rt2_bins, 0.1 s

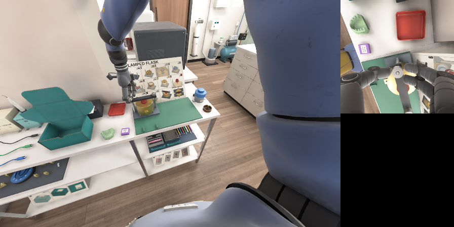R 730 51 139, 0 0 -100, 97 -24 0, 28, tips 0 -26 159, 15 25 160, -15 25 160. Camera 134 -24 559, 68 -20 -71, -28 -96 0

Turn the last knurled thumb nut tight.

0 128 128 128 128 128 127 210 128 130 128 128 126 128 128 126 128
